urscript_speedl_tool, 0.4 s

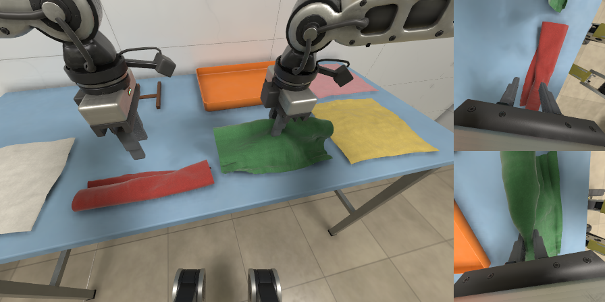R 110 267 308, -2 99 12, 21 12 -97, 15. L -169 244 233, 0 100 -1, 22 -1 -98, 41. Base. Head 0 49. Camera 344, 0 75 66, 100 0 0

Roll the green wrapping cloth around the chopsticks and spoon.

speedl(in_tool([0.002, -0.081, -0.048, 0.21, 0.01, 0.00]), a=5) # right
rq_move(224) # right
speedl(in_tool([0.000, 0.000, 0.000, 0.00, 0.00, 0.00]), a=5) # left
rq_move(161) # left
set_base([0.000, 0.000, 0.000])
set_head([0.00, 0.00])
